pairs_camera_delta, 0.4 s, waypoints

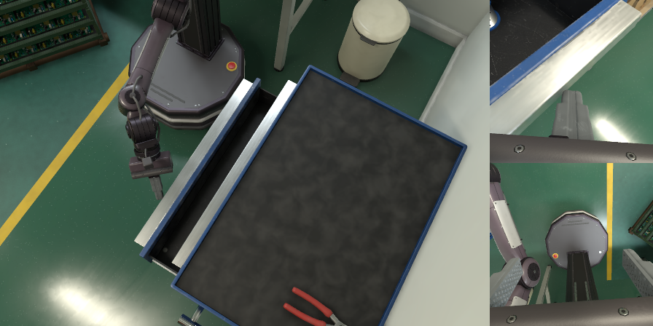R -425 -462 1040, -1 32 95, -86 -49 15, 110. L -243 89 1330, 14 88 46, -98 18 -3, 0. Camera 2081, 1 -32 -95

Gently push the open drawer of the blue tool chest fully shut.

R: position x=+0 y=+0 z=+0 | L: position x=+61 y=+37 z=-10 rotation rx=-7.4 ry=-2.5 rz=-7.5
